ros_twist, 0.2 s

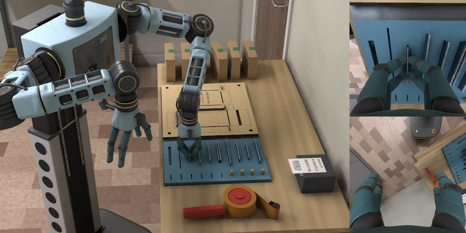R 437 -255 1168, 0 0 -100, 0 100 0, 112, tips 19 -66 131, 19 66 131, -19 66 131, -19 -66 131. L 368 174 830, 0 0 -100, 83 56 0, 0, tips 18 7 131, 19 -7 132, -19 -8 131, -19 7 131. Base. Camera 1151 -1137 2056, -44 69 -57, 85 53 -2

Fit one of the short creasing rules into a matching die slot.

right_twist: {linear: {x: 0.000, y: 0.000, z: 0.000}, angular: {x: 0.00, y: 0.00, z: 0.00}}
right_gripper: {position: 0.112}
right_thumb: {thumb_x: 0.000, thumb_y: 0.000, thumb_z: 0.000}
right_index: {index_x: 0.000, index_y: 0.000, index_z: 0.000}
right_middle: {middle_x: 0.000, middle_y: 0.000, middle_z: 0.000}
right_ring: {ring_x: 0.000, ring_y: 0.000, ring_z: 0.000}
left_twist: {linear: {x: -0.001, y: 0.003, z: 0.008}, angular: {x: 0.00, y: 0.00, z: 0.00}}
left_gripper: {position: 0.000}
left_thumb: {thumb_x: 0.000, thumb_y: -0.046, thumb_z: -0.030}
left_index: {index_x: 0.000, index_y: 0.073, index_z: -0.049}
left_middle: {middle_x: 0.000, middle_y: 0.069, middle_z: -0.048}
left_ring: {ring_x: 0.000, ring_y: -0.066, ring_z: -0.048}
cmd_vel: {linear: {x: 0.000, y: 0.000}, angular: {z: 0.00}}
